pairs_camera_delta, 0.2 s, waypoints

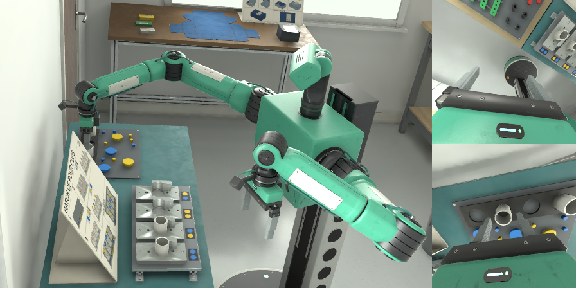R -490 -9 2172, -11 85 52, -13 -53 84, 57. L 104 191 1445, -11 85 51, -45 -50 74, 110. Camera 1228, 12 -85 -51

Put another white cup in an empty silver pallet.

R: position x=+2 y=+6 z=+2 rotation rx=+0.1 ry=+0.0 rz=+0.0 | L: position x=+0 y=+0 z=+0 rotation rx=+0.0 ry=+0.0 rz=+0.1
